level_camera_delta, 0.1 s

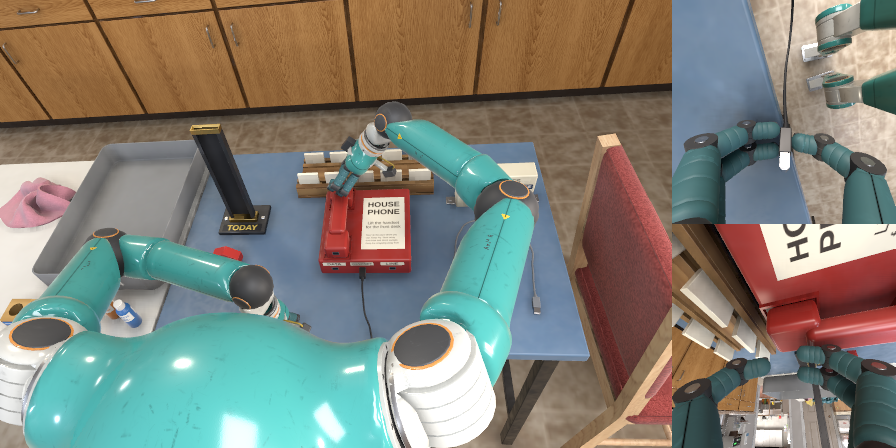R -97 772 773, -56 81 18, -29 1 -96, 25, tips 0 -22 129, 12 20 131, -12 20 131. L -225 877 415, 0 100 0, -38 0 -93, 11, tips 0 16 130, 12 -12 131, -12 -12 131. Base. Camera 880, -10 76 64, 99 13 0

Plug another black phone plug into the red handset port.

R500512496500500499508t500499500i500517506m500500500 L500500500500500500492t500496500i500505500m500505500
